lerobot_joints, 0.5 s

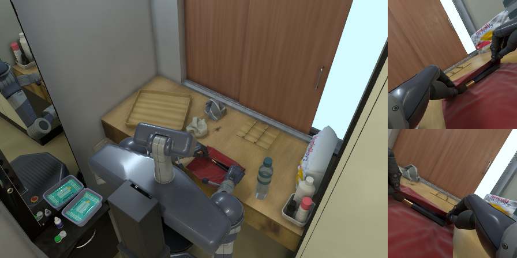R joints -54 -4 18 97 -57 -30 69, 509 -9 830, 63 20 -75, 77 0 64, 0, tips 16 52 121, 23 51 126, 4 49 126, -12 47 121, -28 49 109. L joints 90 43 -115 95 -43 8 90, 516 169 827, 52 -42 -74, -72 26 -65, 0, tips 15 -41 126, 17 -53 126, 4 -48 126, -13 -47 122, -28 -49 109. Torso joints 551. Base. Camera -453 -498 2235, 55 43 -72, 60 -80 -1
{"right_j1.pos": -53.6, "right_j2.pos": -4.4, "right_j3.pos": 18.3, "right_j4.pos": 97.5, "right_j5.pos": -56.6, "right_j6.pos": -30.0, "right_j7.pos": 69.3, "right_grip.pos": 0, "right_thumb_x.pos": 15.6, "right_thumb_y.pos": 52.2, "right_thumb_z.pos": 121.4, "right_index_x.pos": 23.0, "right_index_y.pos": 50.7, "right_index_z.pos": 125.8, "right_middle_x.pos": 4.1, "right_middle_y.pos": 48.8, "right_middle_z.pos": 126.3, "right_ring_x.pos": -12.4, "right_ring_y.pos": 46.7, "right_ring_z.pos": 121.1, "right_little_x.pos": -28.0, "right_little_y.pos": 49.1, "right_little_z.pos": 109.4, "left_j1.pos": 89.8, "left_j2.pos": 42.9, "left_j3.pos": -114.8, "left_j4.pos": 94.8, "left_j5.pos": -43.2, "left_j6.pos": 7.8, "left_j7.pos": 90.3, "left_grip.pos": 0, "left_thumb_x.pos": 14.7, "left_thumb_y.pos": -40.9, "left_thumb_z.pos": 126.0, "left_index_x.pos": 16.7, "left_index_y.pos": -53.4, "left_index_z.pos": 126.2, "left_middle_x.pos": 4.2, "left_middle_y.pos": -48.1, "left_middle_z.pos": 125.7, "left_ring_x.pos": -12.7, "left_ring_y.pos": -47.3, "left_ring_z.pos": 121.7, "left_little_x.pos": -27.6, "left_little_y.pos": -48.6, "left_little_z.pos": 109.4, "t1.pos": 551.4, "forward.pos": 0.0, "left.pos": 0.0, "turn_left.pos": 0.0}

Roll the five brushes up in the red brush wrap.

{"right_j1.pos": -53.7, "right_j2.pos": -4.8, "right_j3.pos": 18.1, "right_j4.pos": 97.9, "right_j5.pos": -56.9, "right_j6.pos": -30.3, "right_j7.pos": 69.8, "right_grip.pos": 24, "right_thumb_x.pos": 15.1, "right_thumb_y.pos": 25.4, "right_thumb_z.pos": 124.7, "right_index_x.pos": 21.7, "right_index_y.pos": 69.5, "right_index_z.pos": 126.0, "right_middle_x.pos": 4.4, "right_middle_y.pos": 70.7, "right_middle_z.pos": 127.4, "right_ring_x.pos": -12.6, "right_ring_y.pos": 67.4, "right_ring_z.pos": 122.3, "right_little_x.pos": -27.9, "right_little_y.pos": 70.4, "right_little_z.pos": 109.7, "left_j1.pos": 90.0, "left_j2.pos": 43.9, "left_j3.pos": -115.2, "left_j4.pos": 95.7, "left_j5.pos": -42.8, "left_j6.pos": 7.1, "left_j7.pos": 90.8, "left_grip.pos": 25, "left_thumb_x.pos": 15.5, "left_thumb_y.pos": -25.0, "left_thumb_z.pos": 124.5, "left_index_x.pos": 20.6, "left_index_y.pos": -68.7, "left_index_z.pos": 126.7, "left_middle_x.pos": 4.0, "left_middle_y.pos": -68.6, "left_middle_z.pos": 125.0, "left_ring_x.pos": -12.8, "left_ring_y.pos": -65.7, "left_ring_z.pos": 121.8, "left_little_x.pos": -28.6, "left_little_y.pos": -69.9, "left_little_z.pos": 109.6, "t1.pos": 551.4, "forward.pos": 0.0, "left.pos": 0.0, "turn_left.pos": 0.0}
